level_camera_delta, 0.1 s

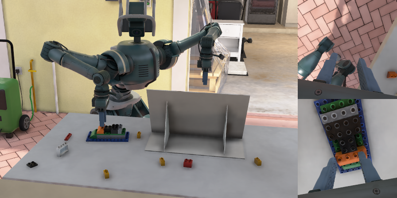R -207 662 1579, 0 100 0, -4 0 -100, 43. L 301 564 1910, -1 100 0, -6 0 -100, 40. Base. Camera 737, 0 33 94, 100 -1 0

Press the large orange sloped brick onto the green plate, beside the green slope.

R500499500500500500500 L500500500 B500500500
